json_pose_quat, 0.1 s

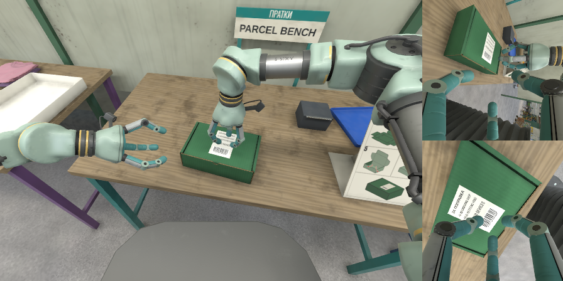R 506 -49 146, 0 0 -100, -95 30 0, 35, tips 0 -26 147, 22 13 147, -22 13 147. L 434 147 198, 34 -83 -45, 49 -25 84, 70, tips 0 43 147, 37 -21 147, -37 -22 147. Base. Head 0 48. Camera 104 3 588, 67 0 -75, 0 -100 0
{"right": {"position": [0.506, -0.049, 0.146], "rotation": [0.000, -0.590, 0.807, -0.002], "gripper": 0.035, "thumb": [0.000, -0.026, 0.147], "index": [0.022, 0.013, 0.147], "middle": [-0.022, 0.013, 0.147]}, "left": {"position": [0.434, 0.147, 0.198], "rotation": [0.526, 0.790, 0.313, 0.006], "gripper": 0.070, "thumb": [0.000, 0.043, 0.147], "index": [0.037, -0.021, 0.147], "middle": [-0.037, -0.022, 0.147]}, "base": [0.000, 0.000, 0.000], "head": [0.000, 0.838]}

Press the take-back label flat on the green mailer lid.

{"right": {"position": [0.486, -0.107, 0.167], "rotation": [-0.001, -0.590, 0.807, -0.002], "thumb": [0.000, -0.025, 0.147], "index": [0.023, 0.013, 0.147]}, "left": {"position": [0.434, 0.146, 0.198]}}
